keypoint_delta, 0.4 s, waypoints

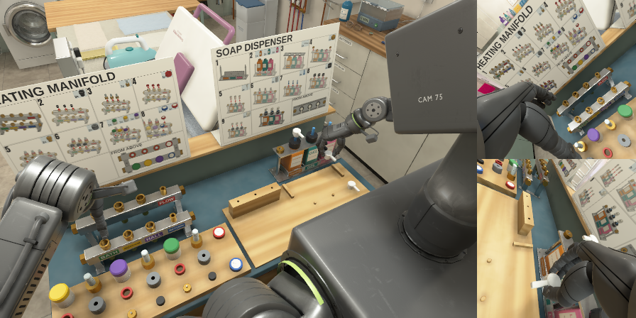R 294 657 714, 0 100 0, -97 0 22, 19, tips 13 23 104, 18 53 106, 3 54 105, -10 47 102, -23 49 91. L -253 463 336, 0 100 0, 46 0 -89, 81, tips 13 10 103, 18 -89 104, 3 -90 105, -11 -90 102, -24 -88 86. Base. Camera 794, 1 69 72, 100 -1 0

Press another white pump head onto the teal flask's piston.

R470425571485500503514500497t503524492i499484494m501493498r500501500l500501500 L500500499500500501500499501 B500500500
